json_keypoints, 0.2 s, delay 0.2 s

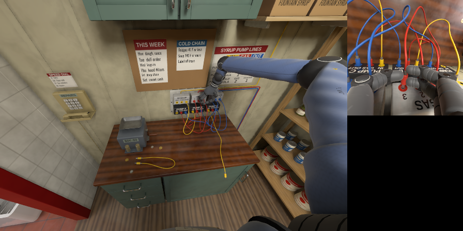R 938 -395 1152, 13 21 -97, -6 98 20, 4, tips 0 -15 159, 15 11 160, -15 13 161. Base. Camera 143 -20 1736, 75 -10 -66, -13 -99 0
{"arm": {"points": [922.1, -419.7, 1268.1, 938.3, -406.8, 1149.3, 936.8, -382.9, 1154.2], "thumb": [0.0, -15.0, 159.3], "index": [15.2, 10.9, 159.6], "middle": [-15.2, 12.9, 160.8]}, "base": [0.0, 0.0, 0.000]}

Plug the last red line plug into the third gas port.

{"arm": {"points": [931.3, -419.8, 1268.8, 947.5, -404.8, 1150.5, 946.3, -385.2, 1154.5], "thumb": [0.0, 1.0, 149.3], "index": [15.2, -1.3, 153.6], "middle": [-15.2, -1.1, 152.8]}, "base": [0.1, 0.0, 0.000]}
